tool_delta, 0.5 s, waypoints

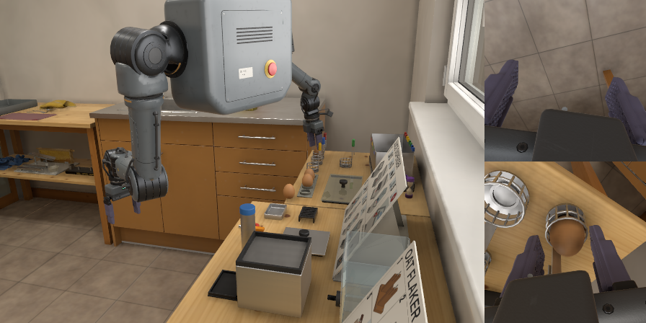R 322 545 1857, 16 98 8, -43 0 90, 50. L -442 626 1342, 0 100 0, 68 0 74, 94. Base. Camera 613, -1 31 95, 100 4 0

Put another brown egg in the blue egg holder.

R534470427498519467500 L500500500 B500500500
